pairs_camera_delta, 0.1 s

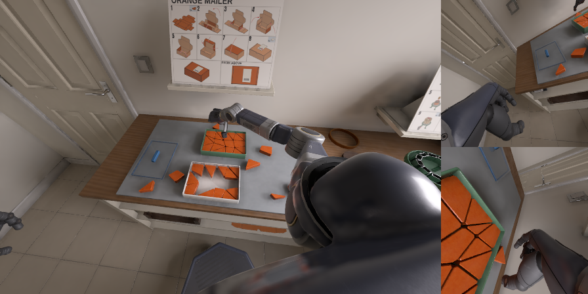R -14 -142 868, 17 10 98, -95 -24 19, 42, tips 15 8 124, 15 86 125, 6 44 74, -10 40 66, -21 40 59. L -498 215 348, -1 64 77, 30 73 -61, 21, tips 15 -22 124, 15 -72 125, 6 -43 74, -10 -40 66, -21 -39 59. Base. Head -27 50. Camera 669, 0 -64 -77

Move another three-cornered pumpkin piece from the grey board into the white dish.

R: position x=-6 y=-14 z=+25 rotation rx=-1.5 ry=+1.4 rz=+4.4 grip=+1 thumb thumb_x=+0 thumb_y=+0 thumb_z=+0 index index_x=+0 index_y=+0 index_z=+0 middle middle_x=+0 middle_y=+0 middle_z=-1 ring ring_x=+0 ring_y=+0 ring_z=-1 little little_x=+0 little_y=+0 little_z=+0 | L: position x=+0 y=+0 z=+0 grip=-1 thumb thumb_x=+0 thumb_y=+0 thumb_z=+0 index index_x=+0 index_y=+1 index_z=+0 middle middle_x=+0 middle_y=+0 middle_z=+0 ring ring_x=+0 ring_y=+0 ring_z=+0 little little_x=+0 little_y=+0 little_z=+0 | base forward=+0 left=+0 turn_left=+0.0
